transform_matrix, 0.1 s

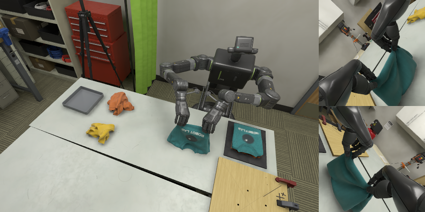R 717 -216 179, 27 1 -96, 83 50 24, 0, tips 17 40 125, 21 54 127, 2 49 126, -12 47 122, -28 49 109. L 712 -83 178, 28 1 -96, -86 44 -24, 2, tips 16 -36 125, 22 -53 127, 5 -53 127, -13 -47 122, -28 -49 110. Base. Camera 1385 -140 1026, -65 -21 -73, -34 94 2
right matrix: -0.479 0.834 0.274 0.717 0.869 0.496 0.011 -0.216 -0.126 0.243 -0.962 0.179; gripper: 0.000; thumb: 0.017 0.040 0.125; index: 0.021 0.054 0.127; middle: 0.002 0.049 0.126; ring: -0.012 0.047 0.122; little: -0.028 0.049 0.109
left matrix: -0.421 -0.864 0.276 0.712 -0.898 0.440 0.009 -0.083 -0.129 -0.244 -0.961 0.178; gripper: 0.002; thumb: 0.016 -0.036 0.125; index: 0.022 -0.053 0.127; middle: 0.005 -0.053 0.127; ring: -0.013 -0.047 0.122; little: -0.028 -0.049 0.110
base: 0.000 0.000 0.000

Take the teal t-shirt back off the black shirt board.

right matrix: -0.477 0.829 0.292 0.697 0.868 0.496 0.011 -0.218 -0.136 0.259 -0.956 0.169; thumb: 0.019 0.074 0.109; index: 0.019 0.034 0.117; middle: 0.005 0.038 0.121; little: -0.028 0.050 0.109
left matrix: -0.419 -0.860 0.291 0.693 -0.897 0.442 0.016 -0.084 -0.143 -0.254 -0.957 0.168; gripper: 0.000; thumb: 0.019 -0.071 0.109; index: 0.019 -0.032 0.117; middle: 0.005 -0.040 0.120
